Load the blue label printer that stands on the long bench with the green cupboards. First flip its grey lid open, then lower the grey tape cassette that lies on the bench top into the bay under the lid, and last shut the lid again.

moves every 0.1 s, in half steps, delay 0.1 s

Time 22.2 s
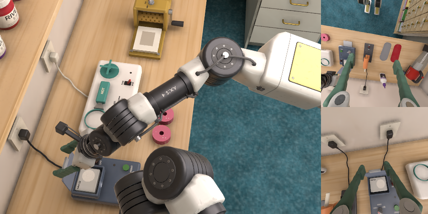C557 R433763364438578509514500599061e539688399 L496715298500600500486500401124e544639243

R500500500499500502469
hold
hold
hold
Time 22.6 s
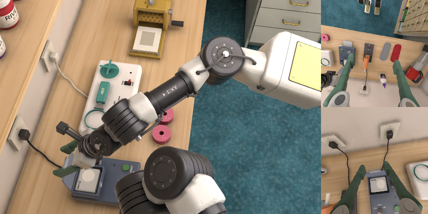C557 R433763364438578509514500599048e540688399 L496716298500600500486500401124e544639243

hold
hold
hold
hold
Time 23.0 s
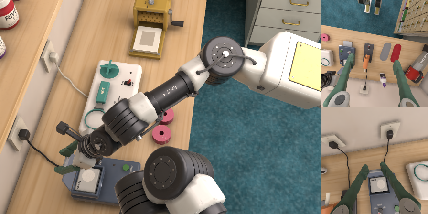C557 R433763364438578509514501599039e540688399 L496715298500600500486500401124e544639243

R508498498
R518498497502500501500
R532500493502500504500e507486520
R544502493502500504500e508484526
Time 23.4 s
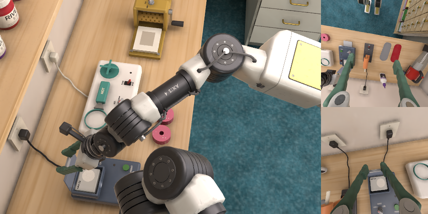C557 R436763364436576510515500599039e540687403 L496716298500600500486500401124e544639243

R552508491502500504500e511490532
R556516491501498505500e507494532
R559526491501498505500
R559536491501498505500
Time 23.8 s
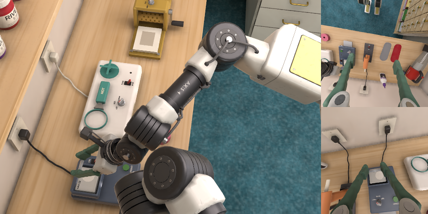C557 R448765362431572510515500599039e542685410 L496716298500600500486500401124e544639243

R552546491501500505500
R544554493500500507500
R535560495500500507500
R525560496501498505500
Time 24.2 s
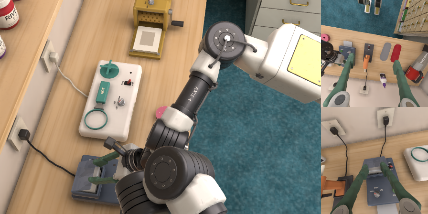C557 R458775360427568511515500599039e542691413 L496715298500600500486500401124e544639243

R515556497501498505500
R505550499501500505500
R500540500
R497528501500500500519
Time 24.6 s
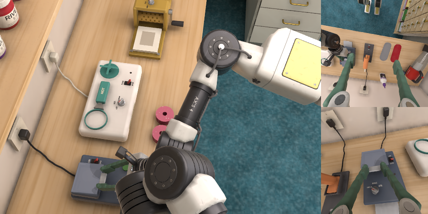C557 R460785360424565511514500599039e541697412 L496715298500600500486500401124e544639243

R497514501
R497506501500500500500
hold
hold
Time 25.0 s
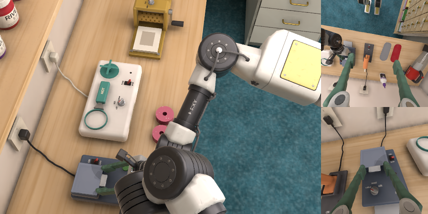C557 R460787360424564511514500599058e541699412 L496715298500600500486500401124e544639243

hold
R507490500500500500505e500486500
R515480497500500500520
R524462495500500496500
R530448497499500490540
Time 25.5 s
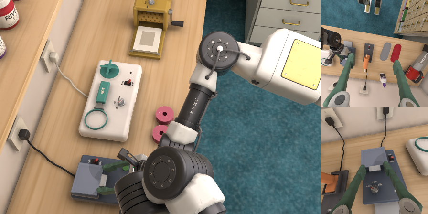C557 R462785360424565511514500599060e541695413 L496715298500600500486500401124e544639243

R527432497499500483535
R525426496497500477539
R521428496496502475500e515442502
R518438497497502477517e513446494
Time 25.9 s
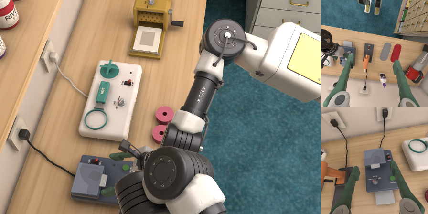C557 R468770359433574509514500599114e544684414 L496715298500600500486500401124e544639243

R513456498499500483500e511456493
R507470500500500488500e510464494
R504486500500500493500
hold
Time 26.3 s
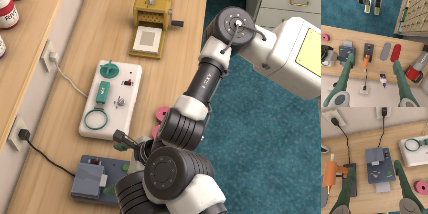C557 R470761358441581509514500599124e546677413 L496715298500600500486500401124e545639243

hold
hold
hold
hold
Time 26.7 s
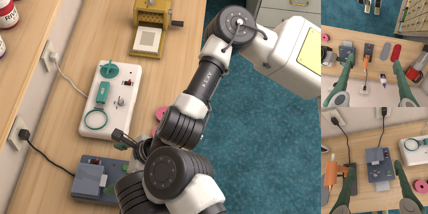C557 R471762358442581508514500599124e546677413 L496716298500600500486500401124e544639243

hold
hold
hold
hold
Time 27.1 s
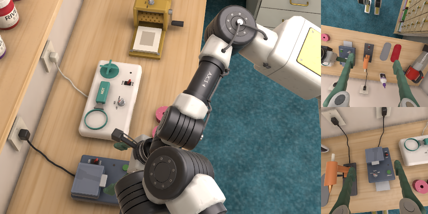C557 R471762358442581508514500599124e546677413 L496715298500600500486500401124e544639243

done
